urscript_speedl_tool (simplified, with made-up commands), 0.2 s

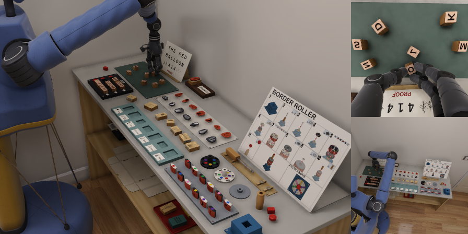R -111 1033 2193, 1 100 0, -45 0 89, 9, tips 0 -16 176, 15 19 178, -15 11 176. Base. Camera 1065, 0 52 85, 100 0 0

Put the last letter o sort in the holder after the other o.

speedl(in_tool([0.000, 0.000, 0.000, 0.00, 0.00, 0.00]), a=5)
rq_move(255)
set_thumb([0.000, 0.000, 0.000])
set_index([0.000, 0.000, 0.000])
set_middle([0.000, 0.000, 0.000])
set_base([0.000, 0.000, 0.00])
